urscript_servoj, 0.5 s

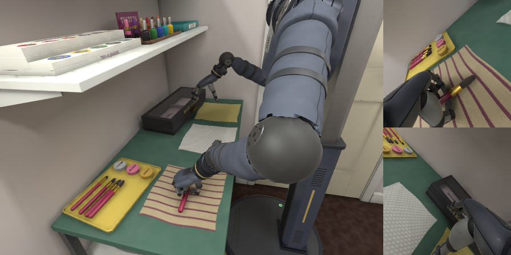R joints -13 16 -8 135 9 -82 9, 384 -192 613, 0 0 -100, 99 16 0, 96, tips 15 -12 123, 21 106 124, 4 106 125, -13 107 122, -28 104 102. L joints 21 65 -82 112 -15 -46 95, 358 288 460, 3 0 -100, -100 3 -3, 9, tips 17 -30 107, 18 -63 108, 6 -44 64, -10 -42 57, -22 -41 53. Torso joints 830. Base. Camera 184 770 1021, 24 -83 -50, -97 -25 -6
servoj([-0.2294, 0.2871, -0.1477, 2.3644, 0.1635, -1.4319, 0.1630]) # right
rq_move(0) # right
set_thumb([0.015, -0.012, 0.123]) # right
set_index([0.021, 0.106, 0.124]) # right
set_middle([0.004, 0.106, 0.125]) # right
set_ring([-0.013, 0.107, 0.122]) # right
set_little([-0.028, 0.104, 0.102]) # right
servoj([0.3747, 1.1416, -1.4385, 1.9561, -0.2564, -0.7999, 1.6634]) # left
rq_move(232) # left
set_thumb([0.017, -0.030, 0.107]) # left
set_index([0.018, -0.063, 0.108]) # left
set_middle([0.006, -0.044, 0.064]) # left
set_ring([-0.010, -0.042, 0.057]) # left
set_little([-0.022, -0.041, 0.053]) # left
set_torso([0.830])
set_base([0.000, 0.000, 0.0000])

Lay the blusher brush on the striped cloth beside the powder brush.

servoj([0.4019, 1.1862, -1.4273, 2.0206, -0.1973, -0.8153, 1.6213]) # left
rq_move(226) # left
set_thumb([0.017, -0.028, 0.107]) # left
set_index([0.017, -0.065, 0.108]) # left
set_middle([0.006, -0.043, 0.073]) # left
set_ring([-0.010, -0.042, 0.062]) # left
set_little([-0.021, -0.039, 0.057]) # left
set_base([0.000, 0.000, 0.0001])
